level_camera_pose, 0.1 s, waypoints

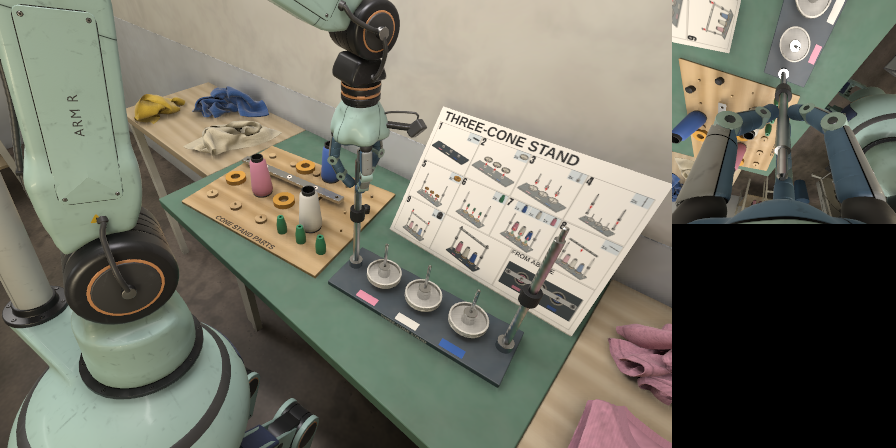R 34 385 548, 0 100 0, -73 0 -68, 12, tips 0 -15 146, 12 7 147, -11 6 146. Base. Camera 1397, -1 66 75, 100 1 0
R509596387500600500427500432012t500500500i500500500m500500500 B500500500

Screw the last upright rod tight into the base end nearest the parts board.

R509596387500600500443500418018t500497500i502501500m498501500
